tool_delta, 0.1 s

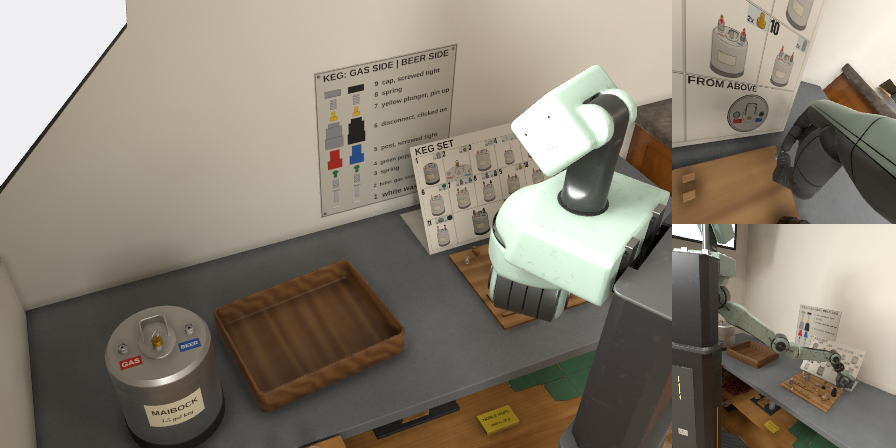R 592 1322 1573, 0 100 0, 41 0 91, 0, tips 23 43 128, 25 67 131, 8 53 79, -13 50 70. Base. Camera 2115, -2 64 77, 100 3 0

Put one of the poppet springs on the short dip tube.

R511488481500500499501t500503498i501497499m500500501r500500499 B500500500
